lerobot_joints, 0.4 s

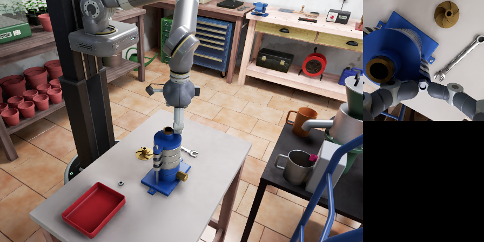R joints -13 69 -70 89 43 85 149, 596 -296 186, 0 0 -100, -46 89 0, 11, tips 0 -19 158, 30 125 157, 0 16 160, -30 120 161. Torso joints 881. Camera 889 -948 713, -32 75 -58, 90 42 5
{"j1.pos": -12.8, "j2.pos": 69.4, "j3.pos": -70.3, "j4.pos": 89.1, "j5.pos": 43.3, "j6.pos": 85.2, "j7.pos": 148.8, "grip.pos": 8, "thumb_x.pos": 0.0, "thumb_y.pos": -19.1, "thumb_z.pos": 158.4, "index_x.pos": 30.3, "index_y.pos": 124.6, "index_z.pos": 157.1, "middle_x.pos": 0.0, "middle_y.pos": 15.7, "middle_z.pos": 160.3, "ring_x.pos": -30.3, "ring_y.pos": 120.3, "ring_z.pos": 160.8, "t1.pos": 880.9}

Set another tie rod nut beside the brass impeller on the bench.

{"j1.pos": -9.3, "j2.pos": 62.3, "j3.pos": -61.1, "j4.pos": 89.3, "j5.pos": 37.4, "j6.pos": 76.6, "j7.pos": 113.2, "grip.pos": 0, "thumb_x.pos": 0.0, "thumb_y.pos": -15.7, "thumb_z.pos": 156.8, "index_x.pos": 30.3, "index_y.pos": 121.0, "index_z.pos": 160.2, "middle_x.pos": 0.0, "middle_y.pos": 10.6, "middle_z.pos": 157.7, "ring_x.pos": -30.3, "ring_y.pos": 119.9, "ring_z.pos": 161.4, "t1.pos": 880.8}
